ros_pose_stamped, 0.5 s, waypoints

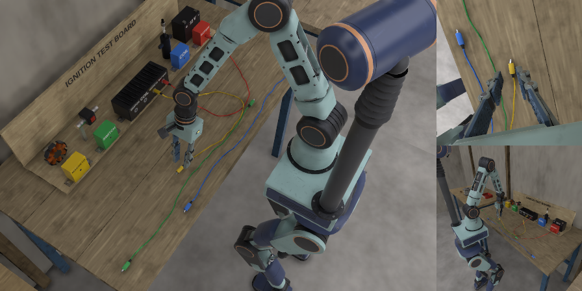R 388 173 885, 0 20 -98, 100 -2 0, 30. Base. Camera -104 743 2078, 29 -47 -83, -85 -53 0
pose: {position: {x: 0.3884, y: 0.1727, z: 0.8851}, orientation: {x: -0.709, y: -0.698, z: -0.073, w: 0.071}}
gripper: {position: 0.0296}
base: {forward: 0.0000, left: 0.0000, turn_left: 0.000}

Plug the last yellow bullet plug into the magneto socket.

pose: {position: {x: 0.3907, y: 0.1726, z: 0.8644}, orientation: {x: -0.731, y: -0.675, z: -0.076, w: 0.073}}
gripper: {position: 0.0236}
